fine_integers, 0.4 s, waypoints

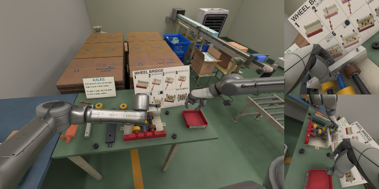R 500 -375 154, 0 0 -100, 56 83 0, 18, tips 15 27 134, 16 75 136, 7 47 80, -11 43 71. L 595 -99 70, 0 0 -100, -100 7 0, 35, tips 14 -25 134, 25 -76 136, 7 -76 135, -11 -44 71. Base. Camera 137 -17 664, 71 -13 -69, -18 -98 0
49971,-37519,15373,9173,30010,5,1772,1473,2703,13378,1622,7502,13559,684,4688,8018,-1055,4326,7137,59542,-9908,7016,21418,-22965,-29,3457,1439,-2527,13428,2504,-7595,13565,669,-7614,13515,-1089,-4360,7100,0,0,0

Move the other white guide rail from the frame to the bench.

49970,-37597,15343,9073,30091,26,1741,1422,2701,13374,1609,7435,13551,677,4704,8045,-1057,4325,7146,59542,-9908,6816,21258,-23134,-86,3226,1439,-2727,13428,2604,-7395,13565,669,-7514,13515,-1089,-4359,7035,16,15,5
